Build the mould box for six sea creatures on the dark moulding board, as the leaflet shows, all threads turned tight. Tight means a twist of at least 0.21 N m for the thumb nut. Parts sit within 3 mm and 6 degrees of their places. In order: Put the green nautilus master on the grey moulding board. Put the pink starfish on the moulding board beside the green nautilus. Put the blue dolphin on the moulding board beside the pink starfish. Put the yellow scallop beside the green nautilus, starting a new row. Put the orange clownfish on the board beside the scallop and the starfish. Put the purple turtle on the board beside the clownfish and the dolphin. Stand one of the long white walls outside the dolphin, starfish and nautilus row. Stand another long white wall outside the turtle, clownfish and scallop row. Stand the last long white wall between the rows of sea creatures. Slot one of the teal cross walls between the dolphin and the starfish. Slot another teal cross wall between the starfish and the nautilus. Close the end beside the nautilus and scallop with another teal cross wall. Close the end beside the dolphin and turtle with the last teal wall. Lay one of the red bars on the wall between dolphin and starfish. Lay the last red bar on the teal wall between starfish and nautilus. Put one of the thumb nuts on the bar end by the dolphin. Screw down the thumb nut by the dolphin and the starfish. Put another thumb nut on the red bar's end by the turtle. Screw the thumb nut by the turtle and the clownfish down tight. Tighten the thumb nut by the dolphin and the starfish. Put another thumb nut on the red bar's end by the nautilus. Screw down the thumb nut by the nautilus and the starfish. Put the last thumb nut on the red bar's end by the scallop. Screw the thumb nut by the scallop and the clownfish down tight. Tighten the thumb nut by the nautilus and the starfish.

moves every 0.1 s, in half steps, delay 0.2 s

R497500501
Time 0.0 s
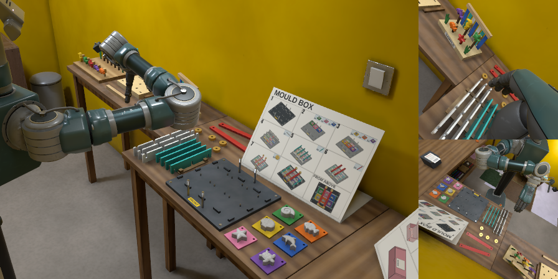C530 R442649576500600499559501581096t515488623i521606624m504606625r487607622l472604602e481622497

hold
Ri501500500r500489501l500498501
R497498498i502500500m501500500r500458494l502476507
Rm502500500r502436467l506446496
Rm502500500r503449447l507439468
Ri501500500r502476456l504462454
Rl502488463
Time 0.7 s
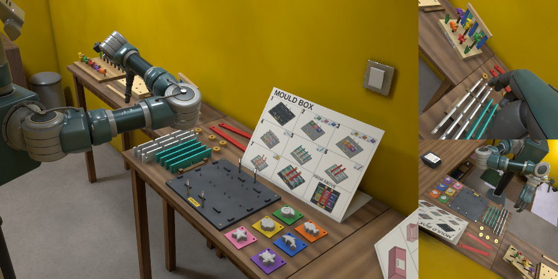C530 R442649576500600499559501581096t515488623i523605624m505606625r488563614l474578609e481622497

Rl500500483
Rr500501495l501500494
R497494501r500500498
R497480501r500500498e500482500
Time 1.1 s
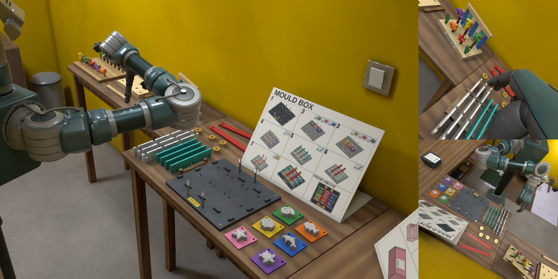C530 R442649576500600499559501581096t515488623i524605624m506606625r490539570l479539562e481622497

R496462499r500500498e500464500
R496448499r500500498e501450498
R496446499e501450498
R498450499e501452498
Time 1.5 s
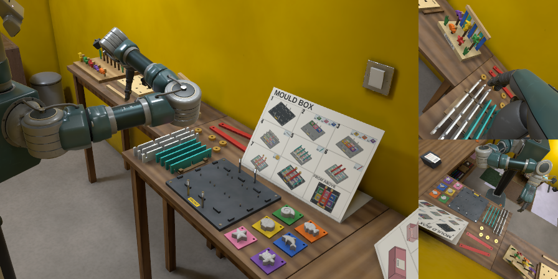C530 R442645576500600499559501581096t515488623i524605624m506606625r490540567l479539559e481619497

R498460499e501460498
R498478499e502478497
hold
hold
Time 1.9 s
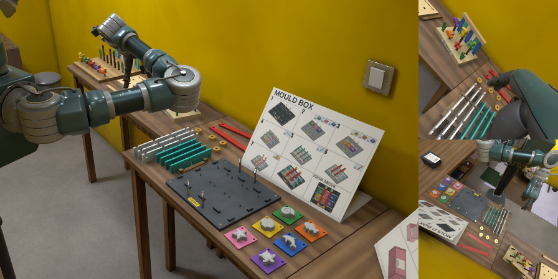C530 R442635576500600499559501581096t515488623i524605624m506606625r490540566l479539559e481609497

hold
hold
hold
R496498499 B501501500
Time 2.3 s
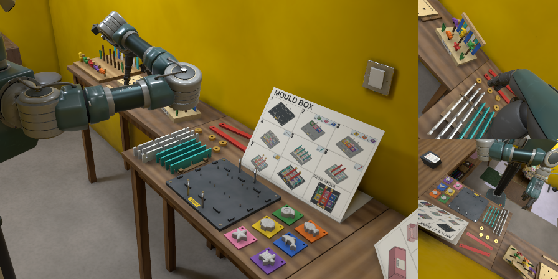C530 R442634576500600499559501581096t515488623i524605624m506606625r490540566l479539559e481608497

B508504500
B520511500
B533518500
B542523500
B546525500
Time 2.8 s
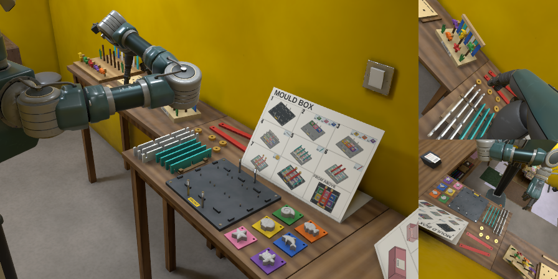C530 R442634578500600500559500581096t515488623i524605624m506606625r490540566l479539559e482608500

B545524500
B539521499
B530516499
B517509499
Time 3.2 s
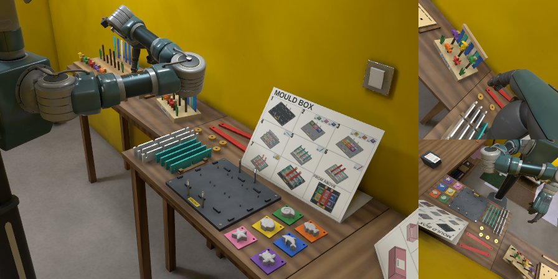C530 R445635600500600499559501581096t515488623i524605624m506606625r490540566l479539559e484608520

hold
hold
hold
hold
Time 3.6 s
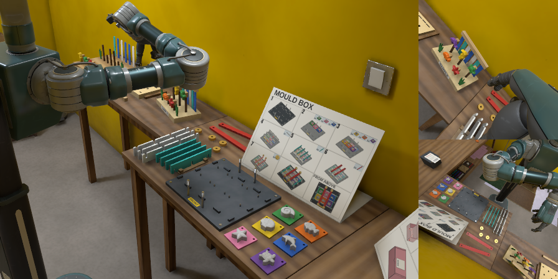C530 R447634609500600499559501580096t515488623i524605624m506606625r490540566l479539559e486608529

hold
hold
hold
hold
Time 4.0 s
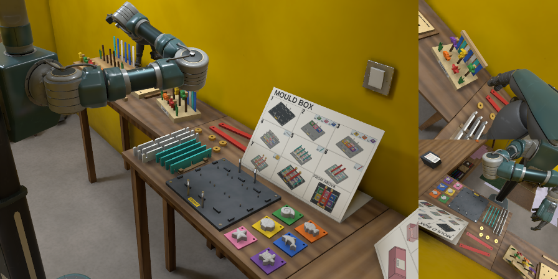C530 R447634607500600499559501580096t515488623i524605624m506606625r490540566l479539559e486608529

hold
hold
R480500486
R459500471
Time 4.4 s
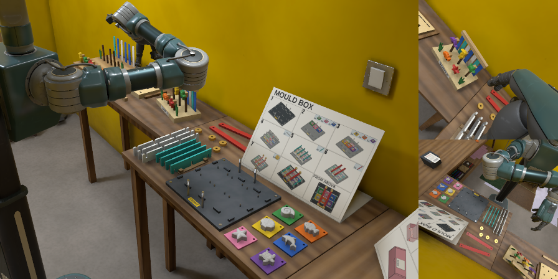C530 R447634608500600499559501580096t515488623i524605624m506606625r490540566l479539559e486608529

R434498452e495480507
R417498440e493450507
R419498438e489430505
R430498446e487430505
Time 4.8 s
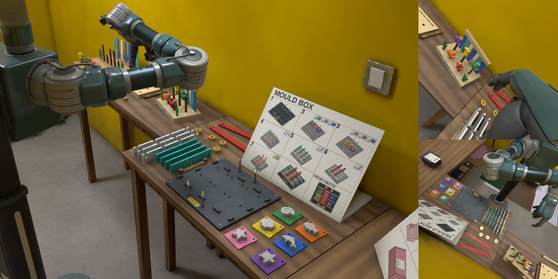C530 R440634603500600499559501580096t515488623i524605624m506606625r490540566l479539559e485607530

R458500469e492458502
R482500487
hold
hold
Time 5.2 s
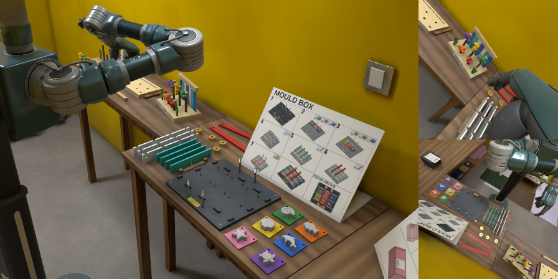C530 R427634593500600500560500580096t515488623i524605624m506606625r490540566l479539559e483594531

hold
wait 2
R493498500
hold
R494498498501500498500
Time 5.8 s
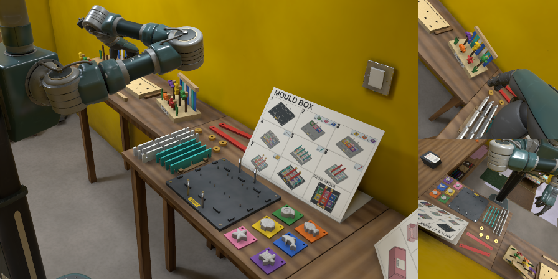C530 R427634593500600499559500580096t515488623i524605624m506606625r490540566l479539559e483594531

hold
hold
R497500501
hold
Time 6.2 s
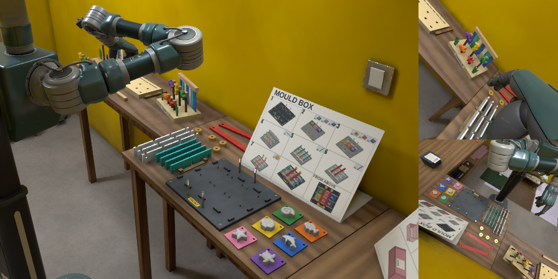C530 R426634592501600500559500580096t515488623i524605624m506606625r490540566l479539559e482594532

R494502501501500503500
R488504499499500509500
R482508497499502516500
R477512498501504523500
R470514498501504530500e512524486
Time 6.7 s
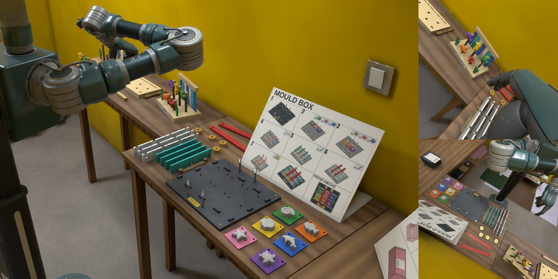C530 R426634593498600500559501580096t515488623i524605624m506606625r490540566l479539559e483594531

R463514497500506539500e516530480
R457510495500508546500e515536479
R453508494500510553500e519546472
R450504495499512560500e516552470
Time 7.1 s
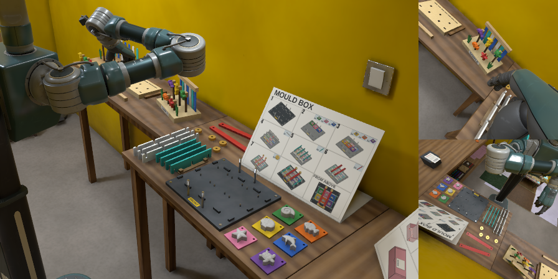C530 R420637592478598500560513579096t515488623i524605624m506606625r490540566l479539559e484599529

R447496495498516567500e520558465
R449486493496520573500e515558461
R452474496494522579500e515560454
R459464496491526584500e515564447
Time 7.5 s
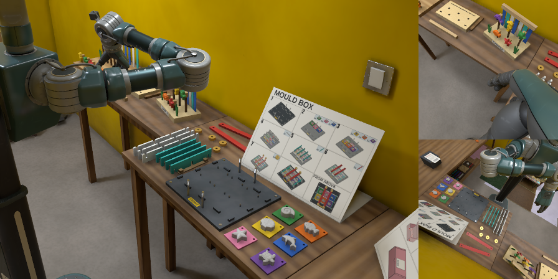C530 R409637592442581504557537573096t515488623i524605624m506606625r490540566l479539559e488609524

R470454498489530590500e512564440
R483442500485532595500
R499432504482536600500
R521426508480538603500
